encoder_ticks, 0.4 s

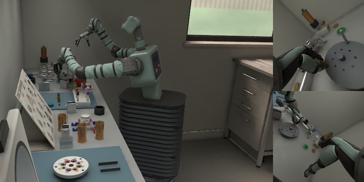R joints 80 44 2 80 107 -139 46, 639 -281 244, 0 0 -100, 87 50 0, 81, tips 13 -10 103, 18 89 104, 3 90 105. L joints 86 25 -41 65 68 -84 53, 709 11 76, 4 -5 -100, -94 34 -5, 7, tips 13 -29 104, 21 -50 106, 6 -47 105. Torso joints 140. Base. Camera -341 1992 713, 21 -92 -32, -97 -24 6
2956,2553,2074,2959,3269,468,2567,81,13,-10,103,18,89,104,3,90,105,3023,2327,1584,2792,2825,1095,2646,7,13,-29,104,21,-50,106,6,-47,105,140,0,0,2048

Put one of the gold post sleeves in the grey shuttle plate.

2956,2553,2074,2959,3269,469,2566,81,13,-10,103,18,89,104,3,90,105,3024,2326,1584,2789,2825,1095,2645,11,13,-27,104,21,-52,106,6,-49,105,140,0,0,2048
